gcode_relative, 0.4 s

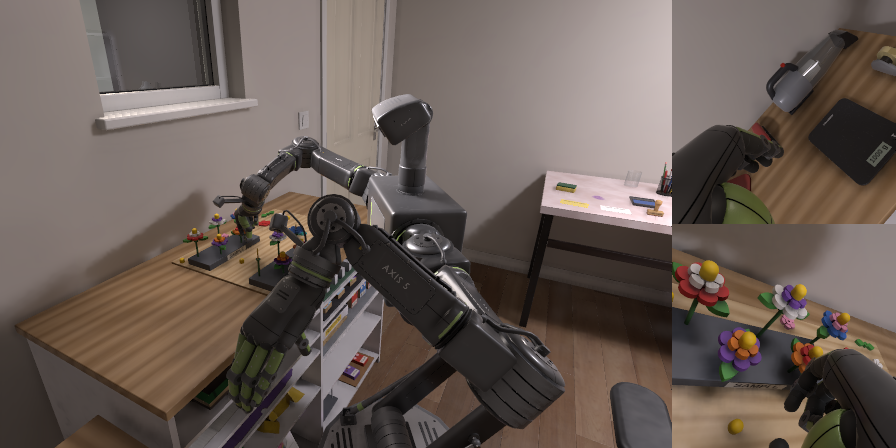R 463 -270 98, 0 0 -100, 40 -92 0, 14, tips 17 27 107, 17 67 108, 6 43 74, -10 40 66, -21 39 59. L 336 455 236, 0 0 -100, -77 -64 0, 96, tips 15 12 123, 21 -106 124, 4 -106 125, -13 -107 122, -28 -104 102. Base. Camera 297 882 637, -10 -91 -40, -99 10 1

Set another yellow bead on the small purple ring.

T1 G91 G1 X10.5 Y-4.9 Z-35.9 A0.3 B-0.3 C-15.7 S13.6
T2 G91 G1 X0.1 Y0.3 Z-0.2
